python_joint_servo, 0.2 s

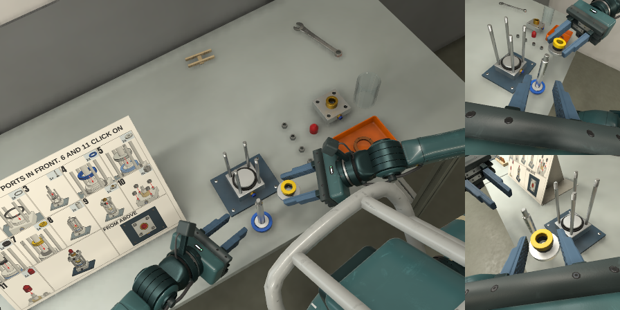R joints 73 67 -88 136 -116 23 12, 382 -66 125, 38 80 -46, 91 -42 1, 46. L joints 100 70 -113 139 -96 17 -2, 361 77 144, 31 -82 -47, -94 -35 0, 35. Torso joints 336. Base. Camera 43 138 1019, 46 -14 -88, -47 -88 -11
right.servo_j([1.278, 1.169, -1.544, 2.381, -2.023, 0.407, 0.215])
right.gripper.move(0.046)
left.servo_j([1.741, 1.229, -1.967, 2.423, -1.678, 0.296, -0.044])
left.gripper.move(0.035)
torso.move(0.336)
base.move(0.000, 0.000, 0.000)

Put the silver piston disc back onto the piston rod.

right.servo_j([1.395, 1.023, -1.493, 2.356, -1.931, 0.512, 0.271])
right.gripper.move(0.036)
left.servo_j([1.742, 1.229, -1.968, 2.423, -1.676, 0.296, -0.045])
